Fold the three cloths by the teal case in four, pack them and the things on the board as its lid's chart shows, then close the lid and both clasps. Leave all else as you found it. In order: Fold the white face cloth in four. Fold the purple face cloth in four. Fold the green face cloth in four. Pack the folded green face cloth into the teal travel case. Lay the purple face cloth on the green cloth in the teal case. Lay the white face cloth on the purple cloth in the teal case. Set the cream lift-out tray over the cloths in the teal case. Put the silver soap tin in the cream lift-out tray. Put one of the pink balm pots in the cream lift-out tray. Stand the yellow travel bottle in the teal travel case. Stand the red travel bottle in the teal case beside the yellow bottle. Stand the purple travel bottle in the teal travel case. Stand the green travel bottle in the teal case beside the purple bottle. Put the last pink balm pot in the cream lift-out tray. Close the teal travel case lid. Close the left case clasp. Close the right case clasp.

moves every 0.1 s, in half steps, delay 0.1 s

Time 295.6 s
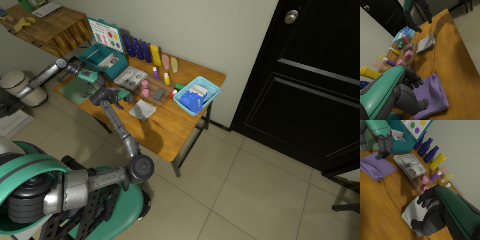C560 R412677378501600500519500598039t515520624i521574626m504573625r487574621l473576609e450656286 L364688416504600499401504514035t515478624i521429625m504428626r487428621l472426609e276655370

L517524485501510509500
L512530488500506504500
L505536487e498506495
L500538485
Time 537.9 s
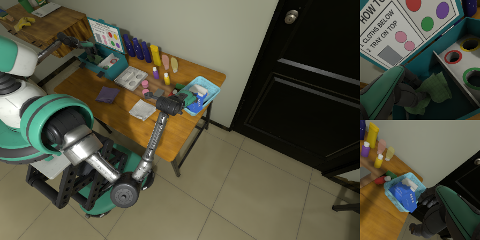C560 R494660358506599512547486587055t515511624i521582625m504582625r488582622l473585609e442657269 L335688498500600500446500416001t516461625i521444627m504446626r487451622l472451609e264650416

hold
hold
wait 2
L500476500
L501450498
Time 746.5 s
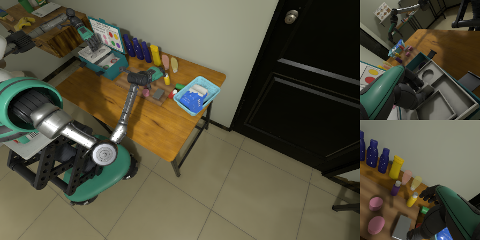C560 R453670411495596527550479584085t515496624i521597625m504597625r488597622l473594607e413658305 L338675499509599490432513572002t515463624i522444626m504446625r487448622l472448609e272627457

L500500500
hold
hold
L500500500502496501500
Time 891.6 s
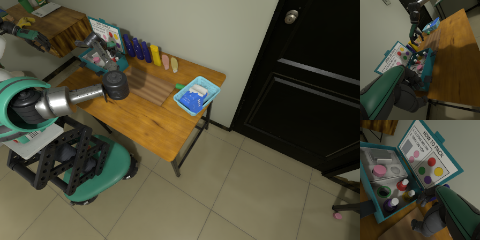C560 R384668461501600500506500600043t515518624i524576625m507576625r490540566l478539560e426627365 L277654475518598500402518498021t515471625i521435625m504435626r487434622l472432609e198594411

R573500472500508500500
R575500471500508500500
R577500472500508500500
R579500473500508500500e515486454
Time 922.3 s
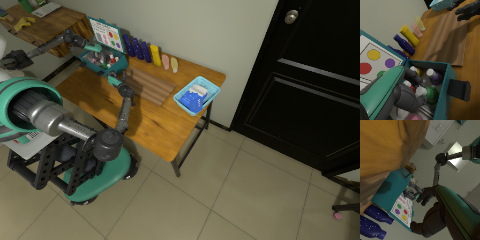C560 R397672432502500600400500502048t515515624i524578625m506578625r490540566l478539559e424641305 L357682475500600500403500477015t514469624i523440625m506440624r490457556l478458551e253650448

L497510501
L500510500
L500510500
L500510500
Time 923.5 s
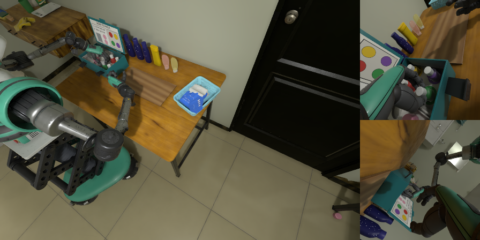C560 R397672432502500600400500502048t515515624i524578625m506578625r490540566l478539559e424641305 L357685475500600500403500477015t514470624i523440624m506440624r490457556l478458551e253651447

Lt502488497i499506498m500505498
Lt500498500i500501500m500501500
Lt500501500i500499500m500499500
Lt500501500i500498500m500498500
Lt500501500i500498500m500498500
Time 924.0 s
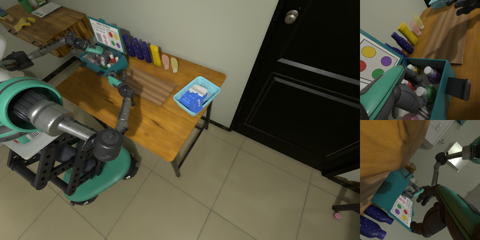C560 R397672432502500600400500502048t515515624i524578625m506578625r490540566l478539559e424641305 L357685475500600500403500477018t514472624i524438625m506438624r490457556l478458551e253651447

Lt500502500i500498500m500497500
Lt500504499i500495500m500495500r500502502l500501501
Lt501503499m500495500r500503504l500501503
Lt501502500i500496501r500502507
Lm501498501l501501505
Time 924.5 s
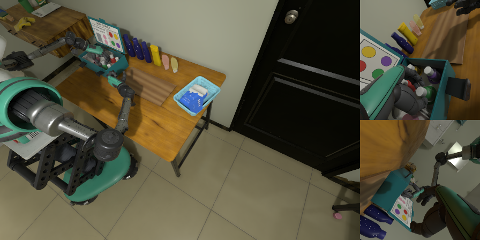C560 R397672432502500600400500502048t515515624i524578625m506578625r490540566l478539559e424641305 L357685475500600500403500477027t514475624i524433625m506433624r490459559l478459553e253651447

Lr500500504
Li500499500r500500502l500500503
Lr500500502l500500502
Lr500500502l500500502
hold
R504498500498502499500 L498498499
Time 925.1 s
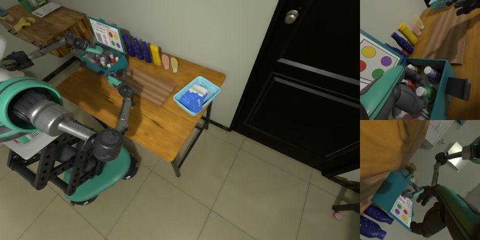C560 R397672432502500600400500502048t515515624i524578625m506578625r490540566l478539559e424641305 L357685475500600500403500477029t515476624i524431626m507431625r490460565l478460558e253651447

R515496500495508502500 L498492499l501501501
R529492499490518504500 L500484500
R545488497485526505500 L500476500
R554488495482532506500 L501472498
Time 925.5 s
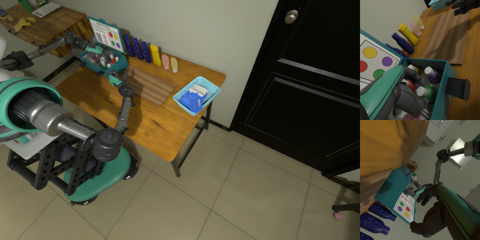C560 R401671432510506599401498511048t515515624i524578625m506578625r490540566l478539559e425636303 L357683475500600500403500477029t515476624i524431626m507431625r490460566l479461560e253650448

R556488496482534506500 L500470500
R553488494481534505500 L500472500
R551488491480534507500 L500472500
R549488488480534507500 L500474500
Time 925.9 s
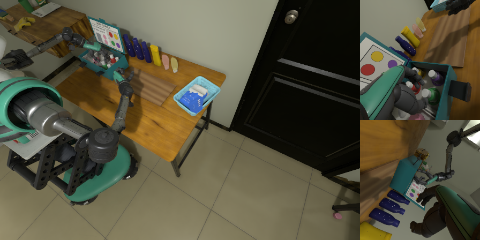C560 R412669431530518594405498531048t515515624i524578625m506578625r490540566l478539559e425630300 L357678475500600500403500477029t515476624i524431626m507431625r490460566l479461560e254649449

R547488485480534507500 L500474500
R546488485482534507500 L500476500
R545490480486534512500 L498476499500498500500
R544490478489534517500 L494476498500496500500
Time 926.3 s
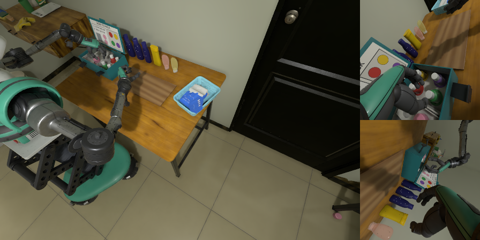C560 R423668427550533580415499553048t515515624i524578625m506578625r490540566l478539559e425625297 L357673475500600500403500477029t515476624i524431626m507431625r490460566l479461560e254647450

R543490475490534519500 L490474498500494500500
R541490476491534520500 L486474498500494500500
R541490476492534518500 L484474497500494500500
R541490476491534520500 L482474497500496500500
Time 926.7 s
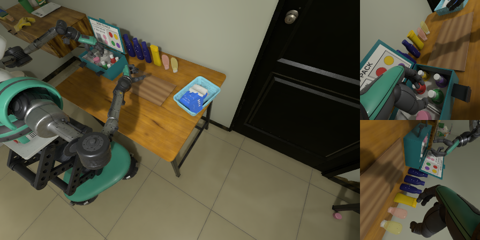C560 R433667422562547563431494572048t515515624i524578625m506578625r490540566l478539559e422625293 L355668475500600500404500473029t515476624i524431626m507431625r490460566l479461560e253646450

R541492474491532520500 L479476498500496500500
R541492476491532520500 L477478499500496500500
R541492474490534519500 L476480496500494500500
R541490474491534520500 L474482495500494500500
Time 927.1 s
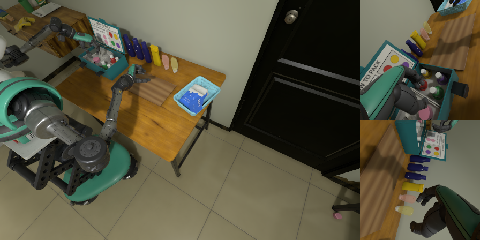C560 R441666416567560544451490587048t515515624i524578625m506578625r490540566l478539559e420627291 L351663474500600500404500470029t515476624i524431626m507431625r490460566l479461560e250644450

R541492474493532521500 L474484495500494500500
R544492473496532520500 L474486495
R543492470500534520500 L476490496500496500500
R541492470505534519500 L476494496500494500500
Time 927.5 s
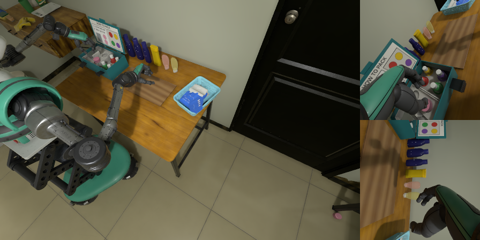C560 R450665410565571525475489596048t515515624i524578625m506578625r490540566l478539559e420628291 L345660474500600500406501467029t515476624i524431626m507431625r490460566l479461560e245643450

R540492467507534520500 L477496497499494502500
R536492472506528518500 L481498498499496502500
R520496484502516510500 L490500498
L496500498
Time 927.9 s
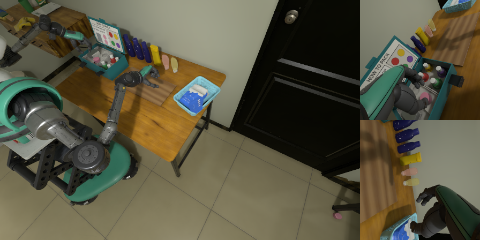C560 R458664403559580513499484599048t515515624i524578625m506578625r490540566l478539559e418631290 L341659473500600500407500463029t515476624i524431626m507432625r490460566l479461560e241642449

hold
hold
R515496485502514505500 L492498499499496502500
R532494470505526513500 L483498499499494502500
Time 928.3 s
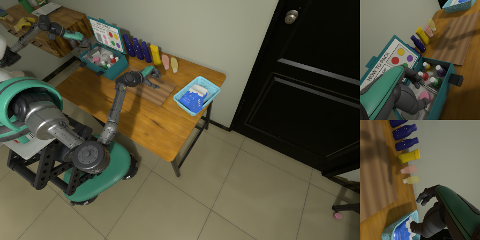C560 R459664403558580512502484599048t515515624i524578625m506578625r490540566l478539559e419631290 L340659473500600500407500463029t515476624i524431626m507432625r490460566l479461560e240642449

R540492463507532518500 L477498497499494502500
R539492460507534520500 L476498494499494502500
R540492458507534520500 L476498496499494502500
R541496454507534520500 L477500497499494502500
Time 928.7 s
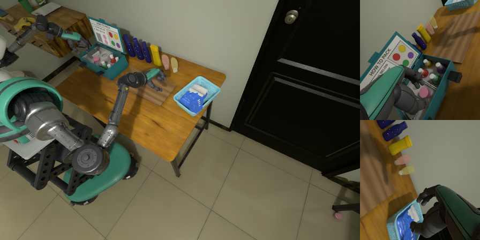C560 R466662395550586504524481595048t515515624i524578625m506578625r490540566l478539559e417634289 L336659472498600499409498459029t515476624i524431626m507432625r490460566l479461560e237641448

R542496453507534518500e493506495 L476500496
R541496450506536516500e492506492 L476500496499496502500
R539498443509536510500e485512489 L473498497499494502500
R539500438510538507500e478522486 L476498496499494502500
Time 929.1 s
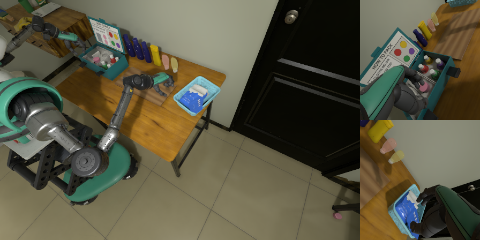C560 R474662385538592497550482585048t515515624i524578625m506578625r490540566l478539559e415636287 L331659472497600499410497456029t515476624i524431626m507432625r490460566l479461560e232640446

R539504429510538507500 L474498495499494502500
R538504425510538507500 L474500495499494502500
R536504420510538507500 L474500495
R534506419510538507500 L474500495497496501500
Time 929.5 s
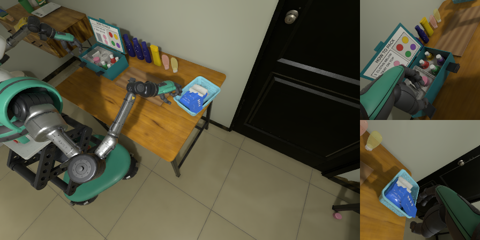C560 R482663371532594495572479567048t515515624i524578625m506578625r490540566l478539559e410641284 L326659471496600498413496452029t515476624i524431626m507432625r490460566l479461560e228638444

R531504417510538507500 L473500497497494501500
R528506418508538506500e475516487 L471498496498494504500
R524506419509538504500e473516486 L472498495498494504500
R521508420510538502500e473518491 L472500495499494502500
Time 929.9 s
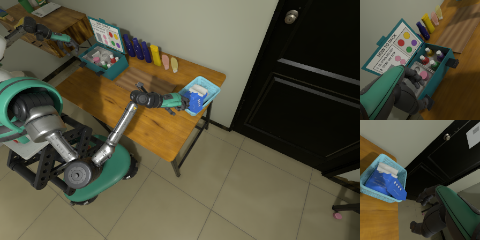C560 R488664354526596494588478543048t515515624i524578625m506578625r490540566l478539559e404646282 L320659470495600497414495449029t515476624i524431626m507432625r490460566l479461560e222635441

R517508420509538499500e469522491 L471500496499496502500
R513508419508538497500e469520491 L471498496499496502500
R509510417508538497500 L471500496499494502500
R507512416508538497500 L469500496499494502500
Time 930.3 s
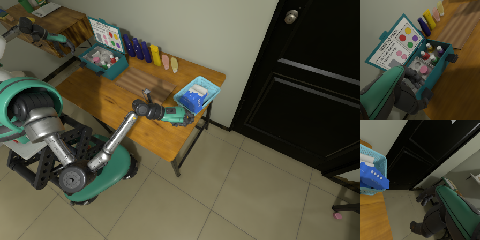C560 R492665337525597494596476516048t515515624i524578625m506578625r490540566l478539559e397651280 L314659469494600496416493446029t515476624i524431626m507432625r490460566l479461560e217632438

R505512417510538498500 L469498496499494502500
R502514418510538498500 L472498495
R501512431508532497500 L476498496499496502500
R500508450503522497500e482506497 L481500498
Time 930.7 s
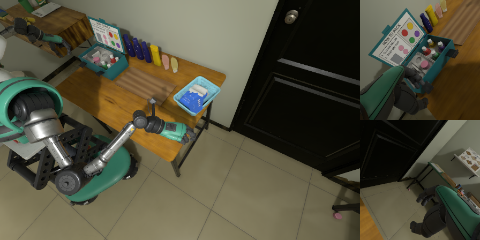C560 R493668320525597494596474487048t515515624i524578625m506578625r490540566l478539559e391656279 L308659468493600496419492442029t515476624i524431626m507432625r490460566l479461560e211626434

R498504473501512498500
R499500491500504500500
hold
L500500500
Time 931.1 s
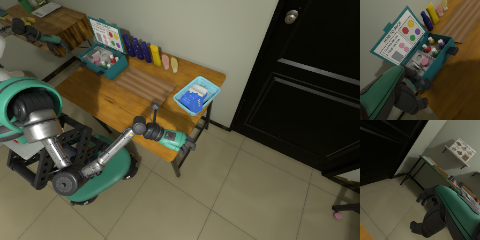C560 R493669313526596494593473477048t515515624i524578625m506578625r490540566l478539559e388657279 L305659468493600495419491441029t515476624i524431626m507432625r490460566l479461560e209624432

hold
hold
B499498500
B495493500
